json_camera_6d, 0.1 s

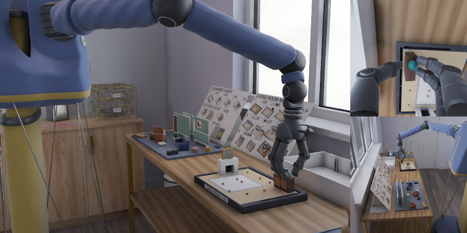R 377 180 1305, -2 99 14, -92 4 -40, 30, tips 0 -25 176, 15 28 178, -15 27 178. Base. Camera 508, -2 -98 -18
{"arm": {"position": [0.377, 0.180, 1.305], "rotation": [0.399, 0.142, -0.906, -0.917, 0.037, -0.398], "gripper": 0.030, "thumb": [0.000, -0.025, 0.176], "index": [0.015, 0.028, 0.178], "middle": [-0.015, 0.027, 0.178]}, "base": [0.000, 0.000, 0.000]}

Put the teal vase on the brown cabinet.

{"arm": {"position": [0.376, 0.158, 1.301], "rotation": [0.399, 0.141, -0.906, -0.917, 0.038, -0.397], "gripper": 0.036, "thumb": [0.000, -0.031, 0.176], "index": [0.015, 0.030, 0.178], "middle": [-0.015, 0.034, 0.178]}, "base": [0.000, 0.000, 0.000]}
